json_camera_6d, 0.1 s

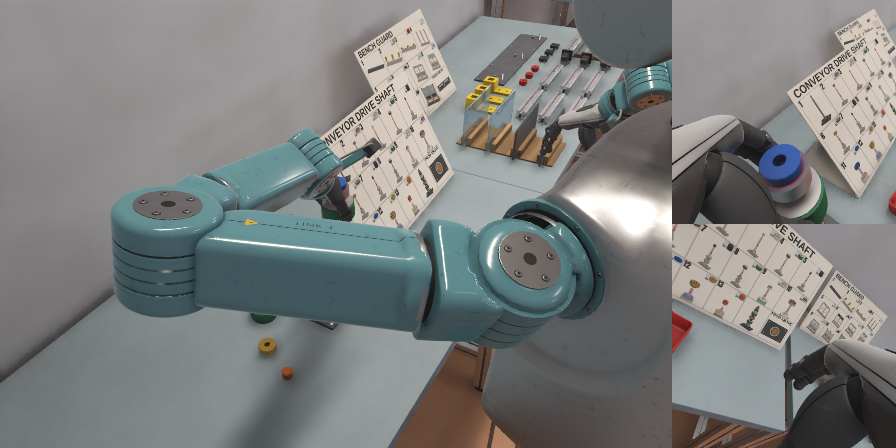R 468 -128 1147, 6 79 61, -54 -49 69, 96, tips 15 -12 123, 21 106 124, 4 106 125. L -1 -30 949, 40 56 72, 53 50 -69, 48, tips 15 -15 124, 24 -79 125, 6 -78 125. Base. Camera 844, -6 -79 -61
{"right": {"position": [0.468, -0.128, 1.147], "rotation": [-0.841, 0.372, -0.394, -0.538, -0.490, 0.686], "gripper": 0.096, "thumb": [0.015, -0.012, 0.123], "index": [0.021, 0.106, 0.124], "middle": [0.004, 0.106, 0.125]}, "left": {"position": [-0.001, -0.030, 0.949], "rotation": [0.746, -0.659, 0.097, 0.530, 0.499, -0.685], "gripper": 0.048, "thumb": [0.015, -0.015, 0.124], "index": [0.024, -0.079, 0.125], "middle": [0.006, -0.078, 0.125]}, "base": [0.000, 0.000, 0.000]}

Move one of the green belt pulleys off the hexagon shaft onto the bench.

{"right": {"position": [0.468, -0.127, 1.147], "rotation": [-0.841, 0.372, -0.393, -0.538, -0.490, 0.686], "gripper": 0.096, "thumb": [0.015, -0.012, 0.123], "index": [0.021, 0.106, 0.124], "middle": [0.004, 0.106, 0.125]}, "left": {"position": [0.016, 0.020, 0.953], "rotation": [0.750, -0.653, 0.103, 0.526, 0.496, -0.690], "gripper": 0.034, "thumb": [0.017, -0.036, 0.120], "index": [0.023, -0.069, 0.124], "middle": [0.006, -0.068, 0.123]}, "base": [0.000, 0.000, 0.000]}
